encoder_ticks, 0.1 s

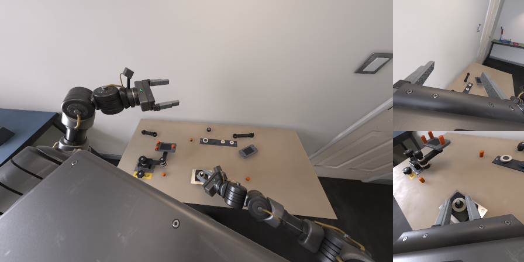R joints 31 20 -85 109 -9 -39 -139, 349 109 46, 29 77 -57, 93 -36 0, 33. L joints 6 47 30 139 -62 -4 -106, 472 311 398, 77 -62 -15, -64 -75 -17, 110. Torso joints 815. Head 25 52. Camera 119 32 705, 56 26 -78, 43 -90 0
2396,2273,1085,3291,1940,1604,463,33,2113,2578,2387,3631,1338,2000,844,110,815,2335,2634

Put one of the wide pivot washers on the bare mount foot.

2396,2274,1085,3291,1939,1605,464,43,2113,2578,2387,3631,1338,2000,844,110,815,2335,2634
